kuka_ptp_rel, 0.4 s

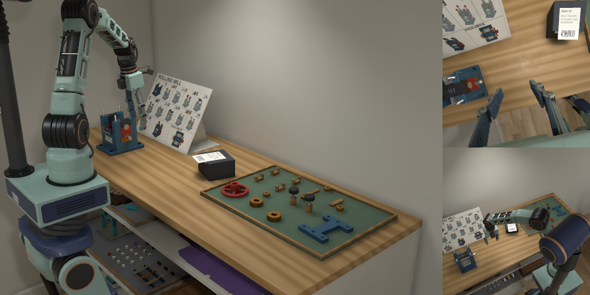R joints -42 25 -4 97 -4 52 42, 451 319 214, 13 0 -99, -1 -100 0, 70. Torso joints 419. Base. Camera -523 -1396 830, 59 72 -36, 77 -63 -1

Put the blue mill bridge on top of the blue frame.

PTP_REL {A1 9.44, A2 -5.65, A3 -2.35, A4 11.64, A5 0.27, A6 -7.91, A7 -10.87}
GRIP(67.5)
